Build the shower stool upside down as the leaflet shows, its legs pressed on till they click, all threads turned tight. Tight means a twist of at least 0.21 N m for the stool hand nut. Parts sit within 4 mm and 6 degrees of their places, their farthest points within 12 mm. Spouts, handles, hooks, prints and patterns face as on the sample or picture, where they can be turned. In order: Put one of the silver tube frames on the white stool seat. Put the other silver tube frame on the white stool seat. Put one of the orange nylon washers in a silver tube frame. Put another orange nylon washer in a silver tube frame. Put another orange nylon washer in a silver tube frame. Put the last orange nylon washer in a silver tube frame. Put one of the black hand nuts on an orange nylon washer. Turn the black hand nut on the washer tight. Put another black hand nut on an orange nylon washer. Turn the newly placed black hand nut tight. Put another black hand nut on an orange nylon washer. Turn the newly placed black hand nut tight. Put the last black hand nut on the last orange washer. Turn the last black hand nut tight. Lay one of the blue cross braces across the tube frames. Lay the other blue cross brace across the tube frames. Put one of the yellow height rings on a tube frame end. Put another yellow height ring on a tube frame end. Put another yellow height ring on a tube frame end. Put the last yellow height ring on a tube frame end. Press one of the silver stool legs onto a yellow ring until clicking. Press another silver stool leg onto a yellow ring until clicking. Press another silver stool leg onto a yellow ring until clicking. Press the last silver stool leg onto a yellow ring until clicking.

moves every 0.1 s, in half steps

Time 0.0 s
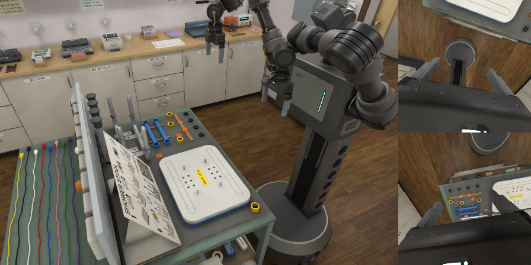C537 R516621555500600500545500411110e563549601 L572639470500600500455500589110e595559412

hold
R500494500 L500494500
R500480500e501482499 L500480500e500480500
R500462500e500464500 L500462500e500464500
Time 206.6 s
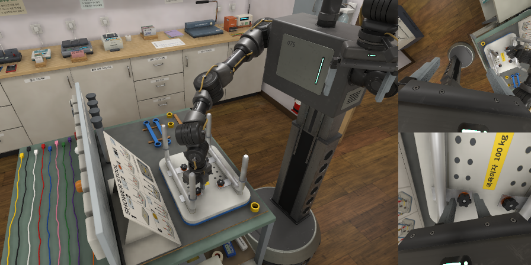C537 R495707420500600500565500576041e507618475 L594583394500600500404500529110e651518363

R500500500500380500500
R500500500500378500500e494474495
R500500500500378500500
R500498500500378500500
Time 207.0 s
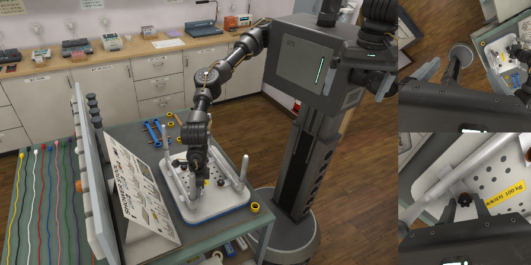C537 R495707420500600500488500599041e506614474 L594583394500600500404500529110e651518363

R500498500500380500500
R500500500500394500500
R499500501500420500481
R501500501500478500500
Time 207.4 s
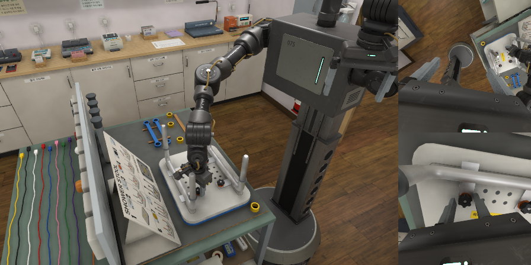C537 R495707420500600500425500567041e505610473 L594583394500600500404500529110e651518363

R500498500500540500500
R500500500500588500500
R500500500500612500500
R500502500500620500500
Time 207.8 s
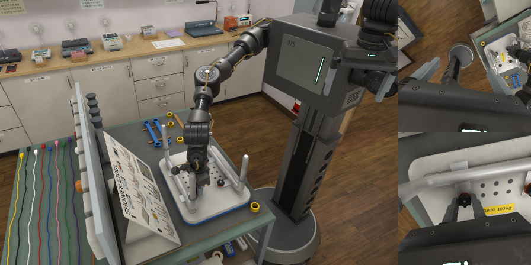C537 R495707420500600500462500593030e505613474 L594583394500600500404500529110e651518363

R501500499499624499500
R501500499499622499500
R501500499500622500492
R501500499500622500500
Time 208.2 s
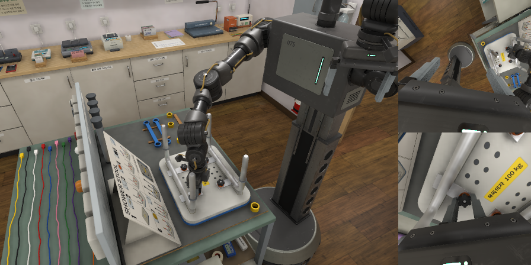C537 R495707420500600500543500590029e506617475 L594583394500600500404500529110e651518363

R501500499500622500500
R501500499500622500500
R501500499499622501500
R501500499499622501500
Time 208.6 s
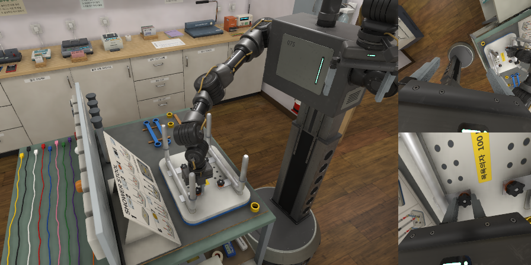C537 R495707420500600500596500528029e508620476 L594583394500600500404500529110e651518363

R503500500499622501500
R503500500500622500500
R503500500500618500500
R503500500500608500500
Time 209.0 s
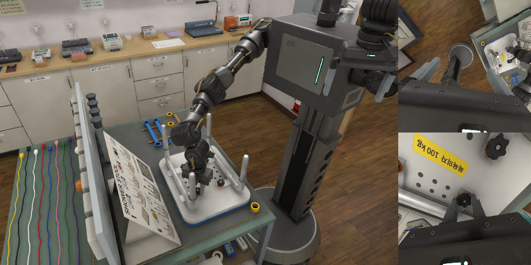C537 R495707420500600500586500449029e508623476 L594583394500600500404500529110e651518363

R503500500500588500500
R503500500499552499500
hold
hold
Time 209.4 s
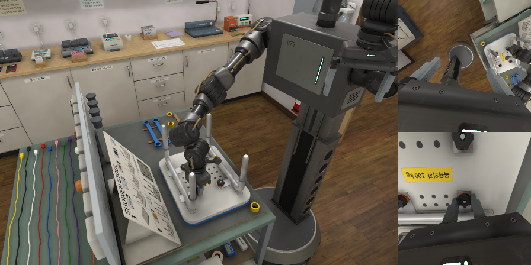C537 R495707420500600500558500419029e509625477 L594583394500600500404500529110e651518363

hold
R503500500500470500512
R503500500500436500500
R503500500499404499500
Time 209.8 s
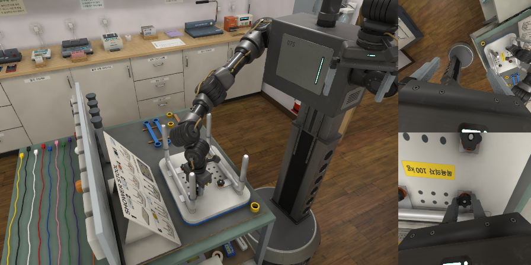C537 R495707420500600500572500431035e509624477 L594583394500600500404500529110e651518363

R500500500499388499500
R499500499500378500500
R500500500500378500500e493478496
R500500500500376500500
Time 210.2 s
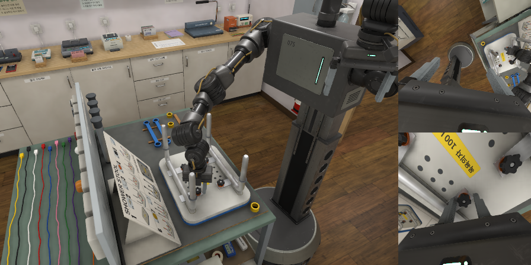C537 R495707420500600500600500503041e508621476 L594583394500600500404500529110e651518363

R499498501500378500500
R500500500500378500500
R500500500500380500500
R500500500500378500500
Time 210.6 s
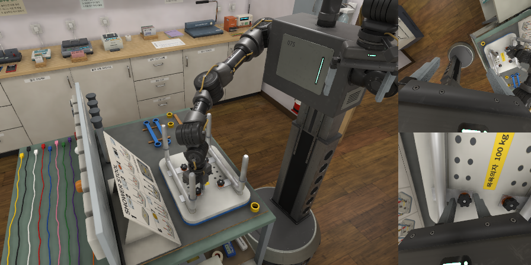C537 R495707420500600500565500576041e507618475 L594583394500600500404500529110e651518363

R500498500500378500500
R500498500500378500500
R501500501500378500500
R500500500500380500500
